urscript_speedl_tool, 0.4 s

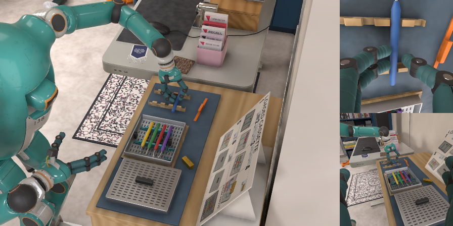R -255 1064 1009, 52 7 85, 85 1 -52, 126, tips 0 -75 146, 12 74 147, -12 74 147. L 24 1323 1519, 24 97 -7, 93 -25 -26, 14, tips 0 16 146, 12 -15 147, -12 -15 146. Base. Camera 2110, 0 68 73, 100 0 0

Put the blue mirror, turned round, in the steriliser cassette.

speedl(in_tool([0.000, 0.000, 0.000, 0.00, 0.00, 0.00]), a=5) # right
rq_move(0) # right
set_thumb([0.000, 0.000, 0.000]) # right
set_index([0.000, 0.000, 0.000]) # right
set_middle([0.000, 0.000, 0.000]) # right
speedl(in_tool([-0.001, -0.007, 0.030, 0.01, 0.00, 0.00]), a=5) # left
rq_move(227) # left
set_thumb([0.000, 0.000, 0.000]) # left
set_index([0.000, 0.000, 0.000]) # left
set_middle([0.000, 0.000, 0.000]) # left
set_base([0.000, 0.000, 0.000])
